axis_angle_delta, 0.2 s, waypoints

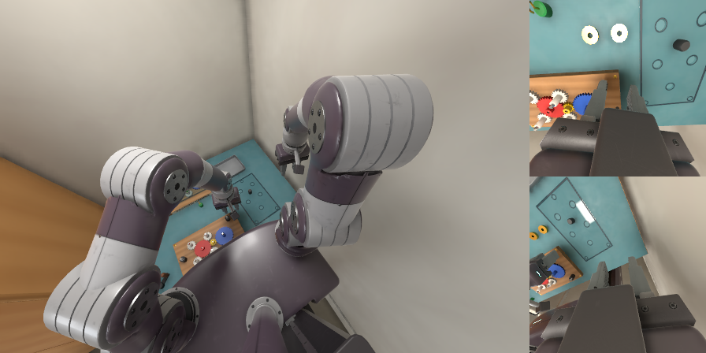R 249 -297 245, 0 -1 -100, -30 -95 1, 36. L 302 -66 79, 0 0 -100, -25 -97 0, 36. Base. Camera -2 -38 766, 44 -28 -85, -54 -84 0

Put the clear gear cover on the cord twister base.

right position: 0.0 0.0 0.0
left position: 1.6 -3.5 -0.1; rotation: 0.00 0.00 -1.00 16.3
base: 0.0 0.0 0.0
